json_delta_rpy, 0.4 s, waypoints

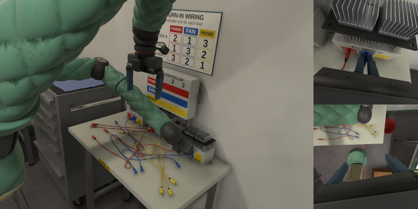R 530 -233 1220, 0 0 -100, 20 -98 0, 110. L 839 -227 843, 68 0 -74, 0 -100 0, 11. Base. Camera 69 -782 1476, 64 66 -39, 74 -67 6

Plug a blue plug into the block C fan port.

{"right": {"position": {"x": 0.3, "y": 0.2, "z": -0.1}, "rotation": {"roll": 0.0, "pitch": 0.0, "yaw": -0.8}}, "left": {"position": {"x": -0.9, "y": -0.8, "z": -0.7}, "rotation": {"roll": 0.1, "pitch": 0.1, "yaw": 0.0}, "grip": 0.23}, "base": {"forward": -0.1, "left": -0.1, "turn_left": 0.0}}
